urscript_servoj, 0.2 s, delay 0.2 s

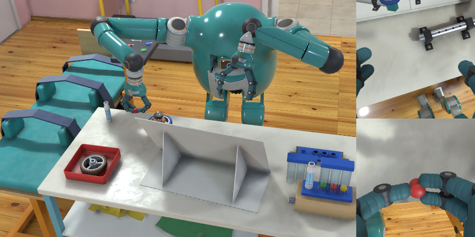R joints 93 99 -66 125 -84 87 -37, 407 -355 48, -1 -11 -99, -7 -99 11, 8, tips 0 -13 129, 12 11 131, -12 12 130. L joints 109 56 -45 126 -97 100 -23, 456 55 203, 44 -21 -87, -42 -91 1, 108, tips 0 63 145, 12 -62 147, -12 -62 146. Torso joints 394. Base. Camera 1863 209 1128, -78 -21 -59, -20 98 -8
servoj([1.6171, 1.7314, -1.1535, 2.1757, -1.4731, 1.5138, -0.6434]) # right
rq_move(239) # right
set_thumb([0.000, -0.013, 0.129]) # right
set_index([0.012, 0.011, 0.131]) # right
set_middle([-0.012, 0.012, 0.130]) # right
servoj([1.9076, 0.9817, -0.7850, 2.2006, -1.6914, 1.7369, -0.3982]) # left
rq_move(36) # left
set_thumb([0.000, 0.063, 0.145]) # left
set_index([0.012, -0.062, 0.147]) # left
set_middle([-0.012, -0.062, 0.146]) # left
set_torso([0.394])
set_base([0.000, 0.000, 0.0000])

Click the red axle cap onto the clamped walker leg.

servoj([1.8279, 1.6321, -1.0929, 2.0630, -1.3348, 1.7465, -0.6097]) # right
rq_move(255) # right
set_thumb([0.000, 0.005, 0.117]) # right
set_index([0.012, -0.005, 0.121]) # right
set_middle([-0.012, -0.003, 0.121]) # right
servoj([1.9071, 0.9827, -0.7843, 2.1998, -1.6912, 1.7364, -0.3999]) # left
set_index([0.012, -0.062, 0.146]) # left
